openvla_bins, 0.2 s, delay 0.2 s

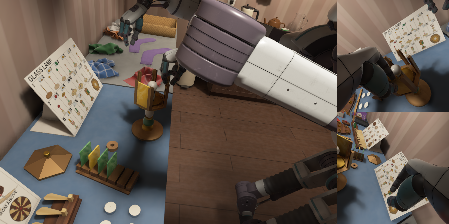R -181 -327 1048, -21 81 55, -67 28 -68, 3, tips 21 41 153, 24 75 155, 9 54 93. L 5 -124 891, -24 79 57, 96 9 28, 1, tips 21 -44 153, 24 -74 155, 9 -56 80. Base. Camera 1481, 14 -78 -61

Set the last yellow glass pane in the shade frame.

128 128 128 128 128 128 8 128 128 128 128 128 128 128 128 128 125 116 111 128 128 128 7 128 128 128 128 128 128 128 128 129 128 128 128
